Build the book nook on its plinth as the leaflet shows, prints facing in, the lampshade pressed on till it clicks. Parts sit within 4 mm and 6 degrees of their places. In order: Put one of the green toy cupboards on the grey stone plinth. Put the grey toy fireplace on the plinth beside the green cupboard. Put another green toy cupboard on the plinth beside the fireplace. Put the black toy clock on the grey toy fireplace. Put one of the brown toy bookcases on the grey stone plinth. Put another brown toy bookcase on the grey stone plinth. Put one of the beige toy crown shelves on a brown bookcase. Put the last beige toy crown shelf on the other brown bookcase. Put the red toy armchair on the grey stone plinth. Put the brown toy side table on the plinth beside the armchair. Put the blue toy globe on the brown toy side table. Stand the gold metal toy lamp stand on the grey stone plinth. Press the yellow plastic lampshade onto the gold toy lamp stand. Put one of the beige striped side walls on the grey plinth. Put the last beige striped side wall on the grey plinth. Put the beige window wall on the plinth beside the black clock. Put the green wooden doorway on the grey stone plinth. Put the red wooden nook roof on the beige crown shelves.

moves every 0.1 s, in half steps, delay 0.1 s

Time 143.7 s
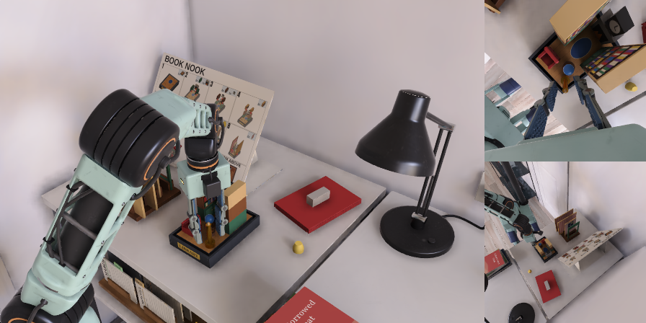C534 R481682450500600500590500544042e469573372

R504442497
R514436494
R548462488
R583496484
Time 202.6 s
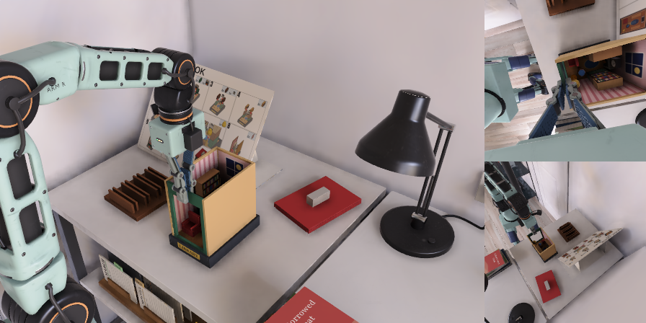C534 R470656450500600500563500578006e426561379

hold
hold
hold
R500496500
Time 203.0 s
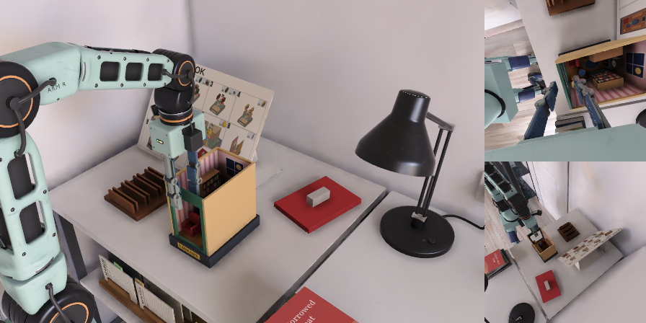C534 R470656450500600500563500578040e426561379

R500478500
R502458501
R511442505
R527434513500504500500
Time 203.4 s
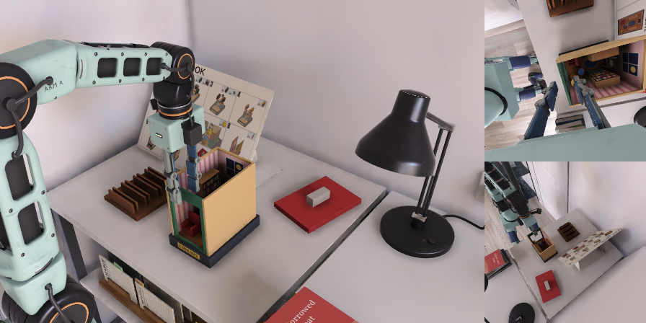C534 R470651450500600500563500578040e425561378

R556446527500522500500
R585462541500544500500
R600476550501556498500
R599482552503556499500
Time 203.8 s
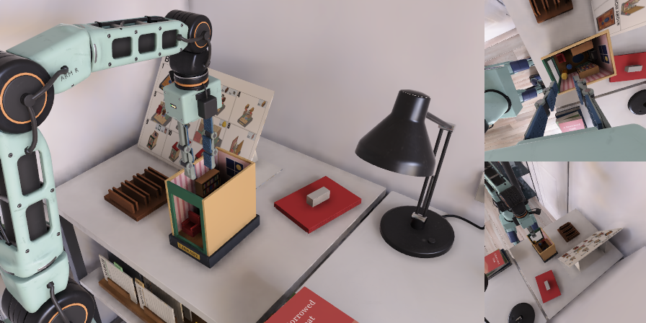C534 R482639456500600500575500566040e431562384

R600488555504556497500
R600498555504556497500
R597510557504558497500
R597522557504558497500
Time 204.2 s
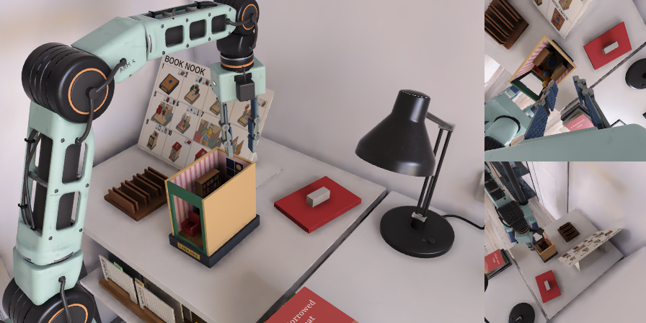C534 R503636468501600501595499530040e446567399

R593534556504556497500
R592544553505556498500
R590552548505558498500
R589560545505558498500
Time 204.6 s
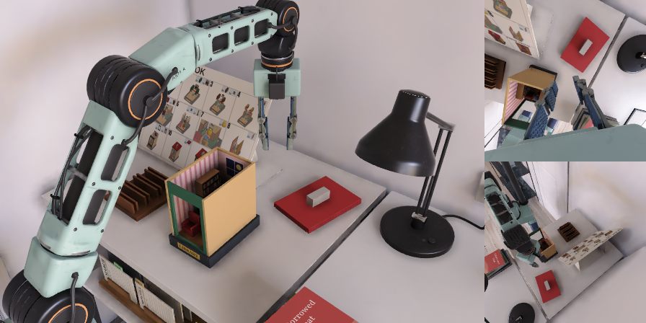C534 R523643479503600502599498487040e461579414

R581570539505556498500
R577580535505556498500
R562592528505556498500
R546596520505554498500
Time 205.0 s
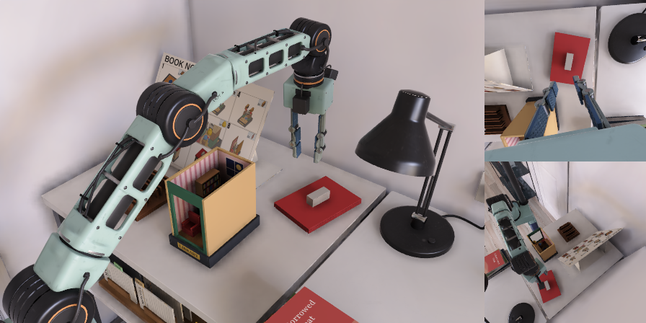C534 R541657488504600503585498447040e474597426

R529592514505548498500
R516578508505536498500
R505558503503518499500
R502542501
